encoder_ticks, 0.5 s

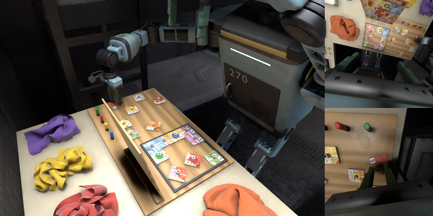R joints 99 59 -85 85 85 -85 12, 528 -410 59, 0 1 -100, 25 -97 -1, 28. L joints 149 0 -82 58 121 -115 68, 432 -19 479, 0 0 -100, 0 -100 0, 110. Torso joints 455. Base. Camera 786 416 637, -43 -67 -61, -84 54 1
3177,2717,1086,3019,3015,1078,2185,28,3741,2049,1120,2708,3423,737,2820,110,455,0,0,2048

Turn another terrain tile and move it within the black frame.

3168,2716,1084,3014,3010,1090,2184,28,3741,2049,1120,2708,3423,737,2820,110,455,0,0,2048
